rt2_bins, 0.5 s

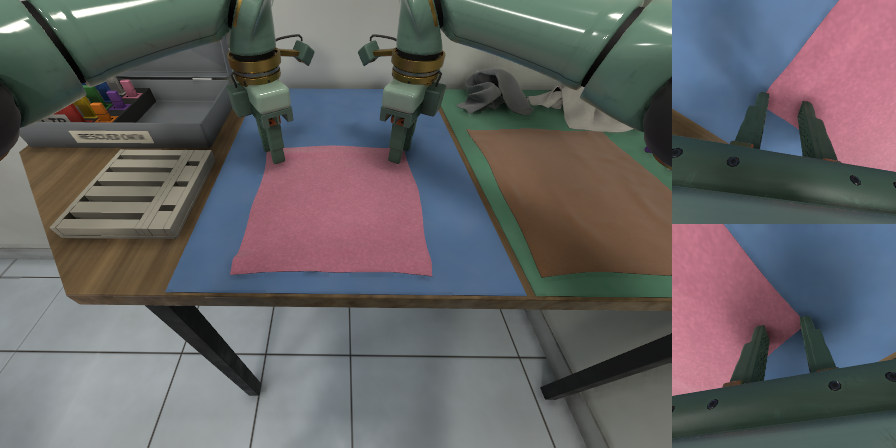R 727 -112 16, 0 -1 -100, 86 -51 1, 34. L 725 109 15, 0 0 -100, -86 -51 0, 32. Base. Head 0 49. Camera 307 0 295, 66 0 -75, 0 -100 0

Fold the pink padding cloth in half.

0 128 128 128 127 127 128 201 128 128 130 128 128 126 203 128 128 128 128 128
